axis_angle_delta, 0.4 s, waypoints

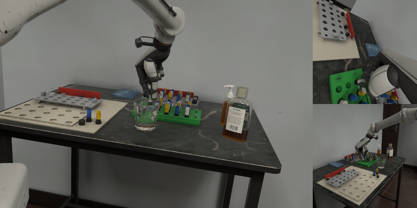R 731 -437 818, -4 -19 -98, 94 33 -10, 1, tips 21 48 177, 23 80 179, 9 62 99, -14 58 89, -30 56 80. Base. Camera -288 -203 1078, 93 -24 -27, -22 -97 9

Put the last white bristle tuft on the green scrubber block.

position: 0.2 0.0 -0.6; rotation: -0.44 -0.90 0.00 2.6; gripper: 0.0; thumb: 0.0 0.4 0.0; index: 0.1 -0.3 -0.1; middle: 0.0 0.0 0.0; ring: 0.0 0.0 0.0; little: 0.1 0.0 0.1
